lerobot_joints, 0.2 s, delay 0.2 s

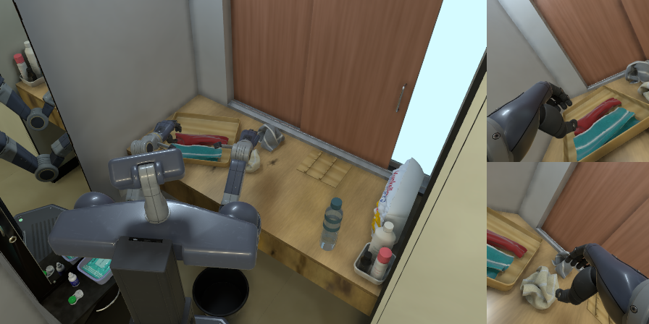R joints -23 40 27 87 -17 -61 1, 675 -176 967, 41 1 -91, 90 -15 41, 60, tips 15 9 124, 21 84 125, 4 84 125, -13 84 122, -28 87 110. L joints -3 37 2 86 18 -53 -12, 685 120 998, 53 -22 -82, -80 17 -57, 30, tips 15 -24 124, 21 -69 125, 4 -69 125, -13 -69 122, -27 -72 109. Torso joints 554. Base. Camera -649 -307 2235, 69 8 -72, 9 -100 -1
{"right_j1.pos": -23.5, "right_j2.pos": 40.4, "right_j3.pos": 27.3, "right_j4.pos": 86.7, "right_j5.pos": -16.7, "right_j6.pos": -60.8, "right_j7.pos": 0.9, "right_grip.pos": 62, "right_thumb_x.pos": 14.6, "right_thumb_y.pos": 9.3, "right_thumb_z.pos": 124.2, "right_index_x.pos": 21.4, "right_index_y.pos": 83.7, "right_index_z.pos": 125.3, "right_middle_x.pos": 3.8, "right_middle_y.pos": 84.1, "right_middle_z.pos": 125.1, "right_ring_x.pos": -12.6, "right_ring_y.pos": 84.5, "right_ring_z.pos": 121.7, "right_little_x.pos": -27.9, "right_little_y.pos": 86.9, "right_little_z.pos": 109.5, "left_j1.pos": -2.7, "left_j2.pos": 36.9, "left_j3.pos": 1.8, "left_j4.pos": 86.2, "left_j5.pos": 18.4, "left_j6.pos": -53.5, "left_j7.pos": -12.2, "left_grip.pos": 31, "left_thumb_x.pos": 14.8, "left_thumb_y.pos": -24.4, "left_thumb_z.pos": 124.1, "left_index_x.pos": 20.8, "left_index_y.pos": -69.0, "left_index_z.pos": 125.2, "left_middle_x.pos": 4.3, "left_middle_y.pos": -69.3, "left_middle_z.pos": 125.2, "left_ring_x.pos": -12.8, "left_ring_y.pos": -69.5, "left_ring_z.pos": 121.5, "left_little_x.pos": -27.5, "left_little_y.pos": -72.1, "left_little_z.pos": 109.4, "t1.pos": 553.9, "forward.pos": 0.0, "left.pos": 0.0, "turn_left.pos": 0.0}

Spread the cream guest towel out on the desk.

{"right_j1.pos": -24.5, "right_j2.pos": 40.1, "right_j3.pos": 27.5, "right_j4.pos": 85.5, "right_j5.pos": -19.8, "right_j6.pos": -59.8, "right_j7.pos": 4.3, "right_grip.pos": 55, "right_thumb_x.pos": 14.6, "right_thumb_y.pos": 16.3, "right_thumb_z.pos": 124.2, "right_index_x.pos": 21.4, "right_index_y.pos": 78.7, "right_index_z.pos": 125.3, "right_middle_x.pos": 3.8, "right_middle_y.pos": 79.1, "right_middle_z.pos": 125.1, "right_ring_x.pos": -12.6, "right_ring_y.pos": 79.5, "right_ring_z.pos": 121.7, "right_little_x.pos": -27.9, "right_little_y.pos": 82.9, "right_little_z.pos": 109.5, "left_j1.pos": -2.7, "left_j2.pos": 37.0, "left_j3.pos": 1.8, "left_j4.pos": 86.2, "left_j5.pos": 18.5, "left_j6.pos": -53.5, "left_j7.pos": -12.3, "left_grip.pos": 31, "left_thumb_x.pos": 15.0, "left_thumb_y.pos": -24.5, "left_thumb_z.pos": 124.2, "left_index_x.pos": 20.7, "left_index_y.pos": -69.0, "left_index_z.pos": 125.2, "left_middle_x.pos": 4.3, "left_middle_y.pos": -69.3, "left_middle_z.pos": 125.1, "left_ring_x.pos": -12.8, "left_ring_y.pos": -69.5, "left_ring_z.pos": 121.5, "left_little_x.pos": -27.5, "left_little_y.pos": -72.2, "left_little_z.pos": 109.4, "t1.pos": 553.9, "forward.pos": 0.0, "left.pos": -0.1, "turn_left.pos": 0.0}
